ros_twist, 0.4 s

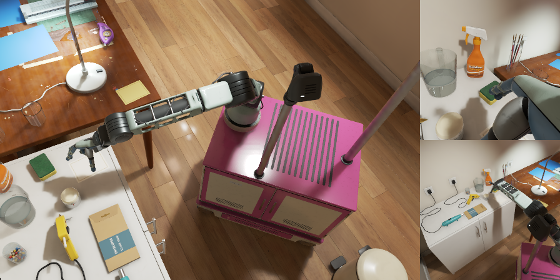R 733 595 169, 8 52 -85, 99 -15 0, 81, tips 13 -11 103, 20 89 104, 5 90 105, -8 33 56, -18 33 50. Camera 210 1075 1296, 9 -54 -84, -95 -29 8

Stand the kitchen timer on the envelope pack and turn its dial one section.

twist: {linear: {x: 0.035, y: 0.043, z: -0.095}, angular: {x: 0.00, y: 0.00, z: 0.00}}
gripper: {position: 0.081}
thumb: {thumb_x: 0.000, thumb_y: 0.000, thumb_z: 0.000}
index: {index_x: 0.000, index_y: 0.000, index_z: 0.000}
middle: {middle_x: 0.000, middle_y: 0.000, middle_z: 0.000}
ring: {ring_x: 0.000, ring_y: 0.000, ring_z: 0.000}
little: {little_x: 0.000, little_y: 0.000, little_z: 0.000}
